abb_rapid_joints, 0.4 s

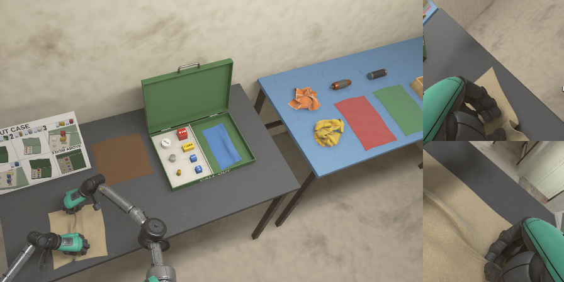R joints 74 24 -60 52 -83 70 116, 629 -104 13, 2 6 -100, 18 98 7, 0, tips 16 44 120, 20 58 124, 4 60 124, -12 55 122, -27 58 110. L joints 76 26 -78 86 103 -68 -58, 448 -42 14, -1 -3 -100, 36 93 -3, 16, tips 16 -35 122, 21 -65 125, 4 -66 124, -13 -62 121, -28 -64 109. Torso joints 238. Base. Camera -136 -112 1637, 40 -37 -83, -53 -84 12
T_ROB_R: MoveAbsJ [74.0,24.4,-60.3,51.8,-82.7,70.4,115.9], vmax, fine, tool0;
T_ROB_R: g_MoveTo 0.0;
T_ROB_R: Set_thumb [15.9,44.5,120.5];
T_ROB_R: Set_index [20.2,57.7,123.8];
T_ROB_R: Set_middle [4.2,59.9,124.1];
T_ROB_R: Set_ring [-12.3,55.2,121.9];
T_ROB_R: Set_little [-27.5,57.8,109.6];
T_ROB_L: MoveAbsJ [76.3,25.5,-78.3,86.3,102.7,-68.3,-58.4], vmax, fine, tool0;
T_ROB_L: g_MoveTo 15.6;
T_ROB_L: Set_thumb [15.9,-34.9,122.2];
T_ROB_L: Set_index [20.9,-65.5,124.8];
T_ROB_L: Set_middle [4.2,-65.5,124.0];
T_ROB_L: Set_ring [-12.5,-62.4,121.5];
T_ROB_L: Set_little [-28.1,-64.2,109.3];
Set_torso [237.5];
Set_base [0.0,0.0,0.0];

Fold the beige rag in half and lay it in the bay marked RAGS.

T_ROB_R: MoveAbsJ [73.9,24.2,-60.5,50.9,-82.9,70.6,115.5], vmax, fine, tool0;
T_ROB_R: Set_thumb [16.3,49.0,118.7];
T_ROB_R: Set_index [20.9,53.1,122.6];
T_ROB_R: Set_middle [3.7,56.4,123.3];
T_ROB_R: Set_ring [-12.3,56.0,121.9];
T_ROB_R: Set_little [-27.3,58.3,109.7];
T_ROB_L: MoveAbsJ [75.6,25.1,-78.1,85.6,103.0,-68.0,-59.1], vmax, fine, tool0;
T_ROB_L: g_MoveTo 0.0;
T_ROB_L: Set_thumb [16.9,-43.9,120.2];
T_ROB_L: Set_index [20.9,-55.5,122.5];
T_ROB_L: Set_middle [4.2,-61.2,123.9];
T_ROB_L: Set_ring [-12.5,-59.5,121.5];
T_ROB_L: Set_little [-27.8,-62.0,109.3];
Set_base [0.0,0.1,0.0];
